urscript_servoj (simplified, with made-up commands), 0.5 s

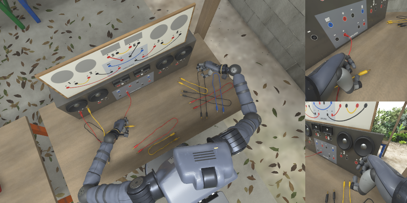R joints 0 50 14 89 101 -62 -25, 509 -405 204, 14 57 -81, 93 21 31, 11, tips 17 29 106, 18 65 108, 6 43 74, -10 40 66, -22 40 59. L joints 27 56 -62 103 64 -29 21, 446 173 30, -16 -37 -91, -91 41 0, 11, tips 17 -28 107, 17 -66 108, 7 -43 74, -10 -40 66, -21 -39 59. Torso joints 805. Base. Camera 171 118 1355, 25 -13 -96, -47 -88 0
right: servoj([-0.0014, 0.8792, 0.2494, 1.5565, 1.7571, -1.0814, -0.4424])
right: rq_move(227)
right: set_thumb([0.017, 0.029, 0.106])
right: set_index([0.018, 0.065, 0.108])
right: set_middle([0.006, 0.043, 0.074])
right: set_ring([-0.010, 0.040, 0.066])
right: set_little([-0.022, 0.040, 0.059])
left: servoj([0.4791, 0.9836, -1.0899, 1.7890, 1.1141, -0.5013, 0.3583])
left: rq_move(225)
left: set_thumb([0.017, -0.028, 0.107])
left: set_index([0.017, -0.066, 0.108])
left: set_middle([0.007, -0.043, 0.074])
left: set_ring([-0.010, -0.040, 0.066])
left: set_little([-0.021, -0.039, 0.059])
set_torso([0.805])
set_base([0.000, 0.000, 0.0000])

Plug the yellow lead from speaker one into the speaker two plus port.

right: servoj([-0.0021, 0.8793, 0.2499, 1.5578, 1.7570, -1.0812, -0.4415])
right: rq_move(226)
right: set_thumb([0.017, 0.029, 0.107])
right: set_index([0.017, 0.066, 0.108])
right: set_little([-0.021, 0.039, 0.060])
left: servoj([0.4646, 0.9241, -1.1386, 1.7255, 1.0577, -0.4497, 0.3697])
left: set_middle([0.007, -0.044, 0.073])
